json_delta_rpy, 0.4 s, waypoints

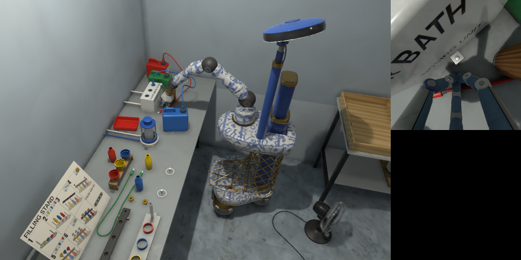R 648 -70 20, 34 -13 -93, -90 -33 -28, 0, tips 0 -6 147, 7 5 147, -6 5 148. Base. Camera 96 1620 1415, 13 -72 -68, -98 -21 3

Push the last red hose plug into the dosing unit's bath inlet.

{"arm": {"position": {"x": -20.8, "y": 8.5, "z": -5.6}, "rotation": {"roll": 2.9, "pitch": 14.1, "yaw": -8.5}, "grip": 0.35, "thumb": {"thumb_x": 0.0, "thumb_y": 37.2, "thumb_z": -32.4}, "index": {"index_x": -40.8, "index_y": -23.6, "index_z": -47.3}, "middle": {"middle_x": 41.1, "middle_y": -24.4, "middle_z": -49.6}}, "base": {"forward": 0.1, "left": 0.0, "turn_left": 0.0}}
